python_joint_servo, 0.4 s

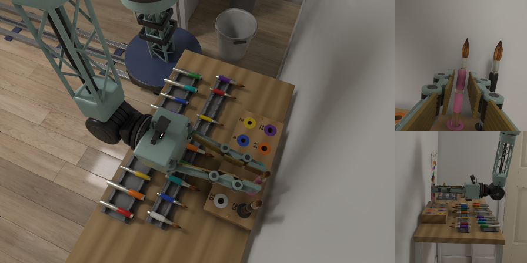R joints -24 69 98 115 84 12, 743 657 939, 2 100 0, 100 -2 0, 26. Torso joints 164. Camera 882 595 1427, -36 -15 -92, -37 93 -1
arm.servo_j([-0.424, 1.199, 1.709, 2.007, 1.471, 0.211])
arm.gripper.move(0.026)
torso.move(0.164)

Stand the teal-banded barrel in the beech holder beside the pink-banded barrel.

arm.servo_j([-0.408, 1.134, 1.760, 1.964, 1.357, 0.226])
